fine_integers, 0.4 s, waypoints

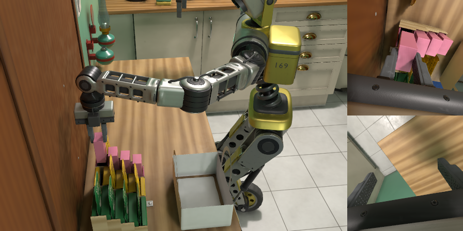R 380 -349 308, 0 0 -100, 0 100 0, 110. L 474 508 211, 0 0 -100, -95 -31 0, 27. Base. Camera 61 1336 949, 17 -79 -59, -98 -21 0
38045,-34891,30816,-4,-31392,16,11000,47368,50788,21139,25419,-18453,8,2661,0,0,0

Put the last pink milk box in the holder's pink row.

38032,-34878,30812,-1,-31392,16,11000,47363,50705,20909,25447,-18455,-2,2595,-8,2,0
